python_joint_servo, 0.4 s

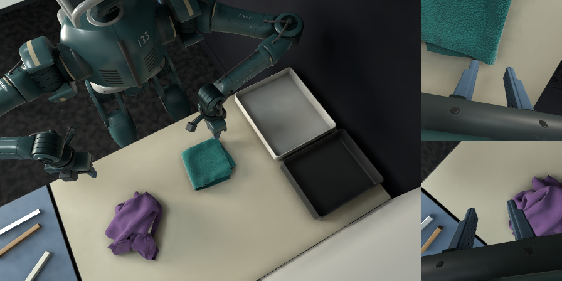R joints 113 72 -103 134 -79 92 -93, 319 -265 938, 0 0 -100, 43 90 0, 44. L joints 93 49 -103 130 83 -81 -8, 340 159 844, 4 0 -100, -100 1 -4, 37. Torso joints 317. Base. Camera 747 -44 1807, -36 17 -92, 47 88 -2
right.servo_j([1.975, 1.259, -1.794, 2.338, -1.374, 1.602, -1.631])
right.gripper.move(0.044)
left.servo_j([1.629, 0.852, -1.789, 2.277, 1.444, -1.407, -0.146])
left.gripper.move(0.037)
torso.move(0.317)
base.move(0.000, 0.000, 0.000)

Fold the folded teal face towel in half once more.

left.servo_j([1.532, 0.845, -1.839, 2.205, 1.362, -1.342, -0.186])
